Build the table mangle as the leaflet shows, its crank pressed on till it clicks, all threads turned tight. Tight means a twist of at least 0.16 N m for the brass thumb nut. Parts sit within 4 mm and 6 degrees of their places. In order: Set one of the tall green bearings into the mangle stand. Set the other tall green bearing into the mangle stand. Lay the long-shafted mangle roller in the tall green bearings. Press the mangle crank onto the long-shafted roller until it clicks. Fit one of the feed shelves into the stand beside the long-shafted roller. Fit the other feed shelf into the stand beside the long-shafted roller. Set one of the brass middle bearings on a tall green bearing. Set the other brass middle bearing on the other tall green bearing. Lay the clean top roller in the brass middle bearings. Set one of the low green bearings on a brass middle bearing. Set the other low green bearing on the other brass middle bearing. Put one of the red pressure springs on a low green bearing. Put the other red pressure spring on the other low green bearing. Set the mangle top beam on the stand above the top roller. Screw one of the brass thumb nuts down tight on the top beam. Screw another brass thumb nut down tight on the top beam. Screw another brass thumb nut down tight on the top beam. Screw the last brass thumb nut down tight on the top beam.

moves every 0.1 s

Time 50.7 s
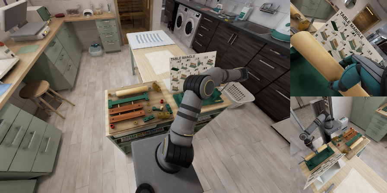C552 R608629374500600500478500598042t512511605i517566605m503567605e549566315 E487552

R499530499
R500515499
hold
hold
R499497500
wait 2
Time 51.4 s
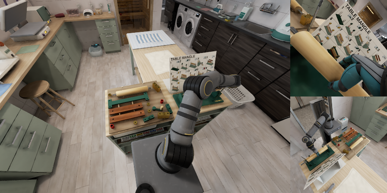C552 R608638374500600500478500598042t512511605i517566605m503567605e549568317 E487552

hold
hold
R499497500
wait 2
R499498500
R499500500500501500500
R500502501
R500504501t503531491
R500504501
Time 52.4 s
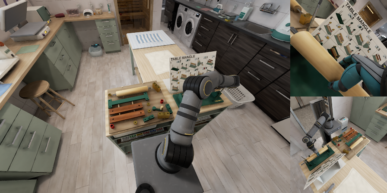C552 R608639374500600500479500598042t512511605i517566605m504567605e549569317 E487552

R499504501
R499503500
R499503500
R500504500
R500504500
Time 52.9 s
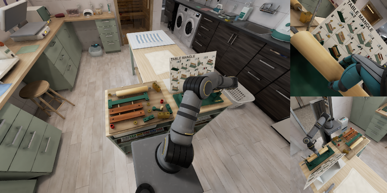C552 R608642375500600500479500598042t513512604i517566605m504567605e550570318 E487552

R500504500
R499503500
R499503500
R499503500
R500504499
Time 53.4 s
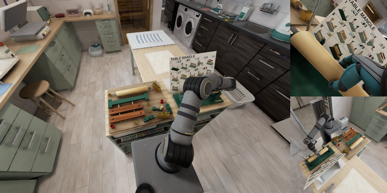C552 R608644375500600500479500598042t513512604i517566605m504567605e550571318 E487552

R500504499
R500503499
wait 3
R499499500t502524495i500485497m500491498
Rt501508499i500495499m500497499
Rt500499500i500501500m500501500
